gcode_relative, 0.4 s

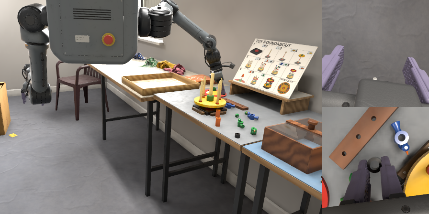R 351 -640 877, -7 -33 -94, -97 23 -1, 20. L 479 454 754, 21 11 -97, 1 -99 -11, 94. Base. Camera -1173 -177 1300, 94 -7 -32, -6 -100 4

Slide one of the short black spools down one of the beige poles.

T1 G91 G1 X-10.7 Y6.0 Z58.0 A1.3 B-0.2 C-16.2 S0.0
